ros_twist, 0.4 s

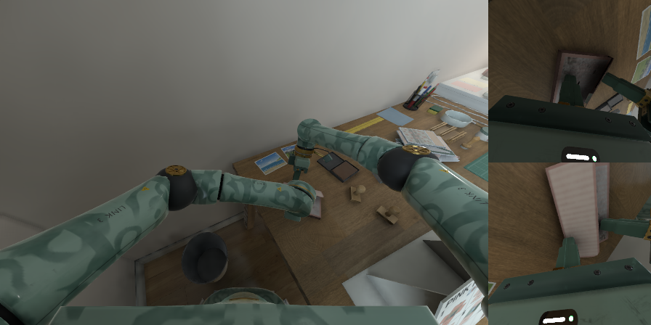R 516 -204 32, -42 12 -90, -86 26 44, 0. L 425 -182 27, 37 -23 -90, 87 -25 42, 0. Base. Head 0 50. Camera 155 0 588, 64 0 -77, 0 -100 0

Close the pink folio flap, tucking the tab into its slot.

right_twist: {linear: {x: -0.029, y: 0.009, z: 0.001}, angular: {x: 0.00, y: 0.00, z: 0.00}}
right_gripper: {position: 0.000}
left_twist: {linear: {x: 0.000, y: 0.000, z: 0.000}, angular: {x: 0.00, y: 0.00, z: 0.00}}
left_gripper: {position: 0.000}
cmd_vel: {linear: {x: 0.000, y: 0.000}, angular: {z: 0.000}}
head: {pan: 0.00, tilt: 0.00}
